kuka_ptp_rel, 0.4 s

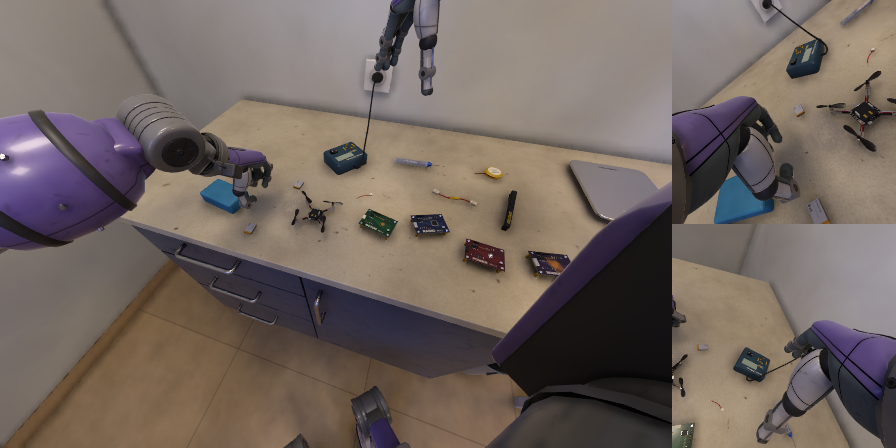R joints 21 116 29 112 98 -63 37, 503 -320 1057, 0 0 -100, 100 0 0, 96, tips 15 -12 123, 21 106 124, 4 106 125, -13 107 122. L joints 115 24 -86 94 65 -58 29, 571 -49 846, 0 0 -100, -70 71 0, 20, tips 17 -23 106, 17 -71 108, 6 -43 74, -10 -40 66. Torso joints 315. Camera 183 -35 1189, 55 -29 -78, -46 -89 0

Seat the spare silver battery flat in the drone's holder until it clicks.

L: PTP_REL {A1 -0.83, A2 6.59, A3 0.42, A4 8.33, A5 -1.37, A6 -1.12, A7 2.47}
L: GRIP(19.5)
